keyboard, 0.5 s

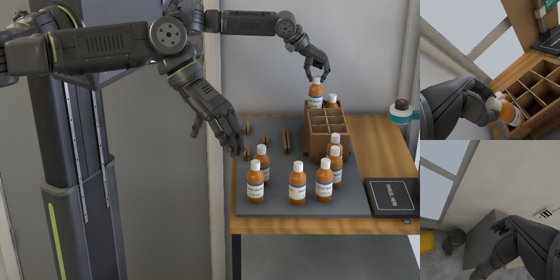R -5 575 1012, 0 100 0, 82 0 -57, 81, tips 13 -10 103, 18 89 104, 3 90 105, -11 90 102, -24 88 86. L 307 845 1862, 2 100 -2, -100 2 2, 17, tips 12 -24 104, 21 -54 105, 5 -53 105, -9 -36 47, -18 -35 43. Base. Camera 1044, -2 49 87, 100 3 0

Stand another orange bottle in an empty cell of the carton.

L> f49 x14 thumb 0 8 3 index 1 -5 2 middle 0 -3 2
